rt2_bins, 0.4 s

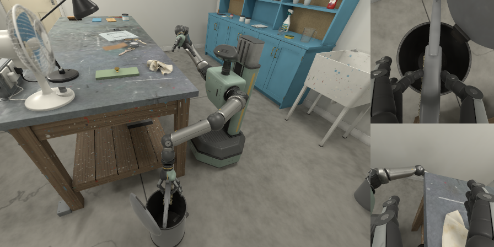R 371 -57 1029, 20 93 -31, 92 -7 38, 126, tips 0 -75 145, 23 74 147, 0 74 147, -23 74 147. L 685 535 438, 15 40 -90, 92 -40 -2, 29, tips 0 24 144, 23 -82 144, 0 -23 146, -23 -78 145. Camera 830 1059 1402, -31 -71 -64, -93 37 4

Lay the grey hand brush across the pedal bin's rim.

0 128 128 128 128 128 128 0 128 128 128 128 128 128 128 128 128 128 128 128 133 129 100 120 130 128 226 128 128 128 128 128 128 128 128 128 128 128 128
